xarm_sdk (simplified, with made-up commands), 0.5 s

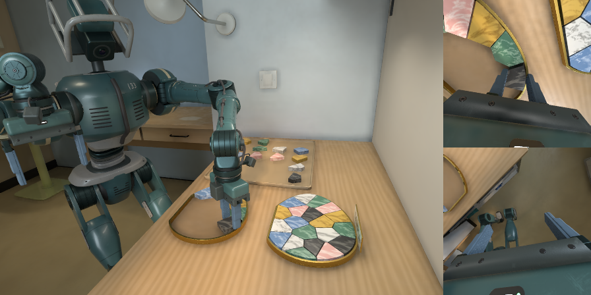R 340 -257 229, 0 0 -100, 0 -100 0, 110. L 568 47 33, 0 1 -100, 97 -24 0, 39. Base. Camera 980 -355 444, -68 64 -35, 70 71 -7
right.set_servo_cartesian([340.5, -256.9, 228.6, -180.0, 0.0, 0.0])
right.set_gripper_position(850)
left.set_servo_cartesian([567.7, 46.9, 33.2, -179.8, -0.3, 76.3])
left.set_gripper_position(304)
base.move(0.0, 0.0, 0.0)

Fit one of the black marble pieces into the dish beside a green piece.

right.set_servo_cartesian([340.2, -256.9, 228.7, -180.0, 0.0, 0.0])
left.set_servo_cartesian([569.2, 46.6, 27.9, -180.1, -0.2, 76.6])
left.set_gripper_position(422)
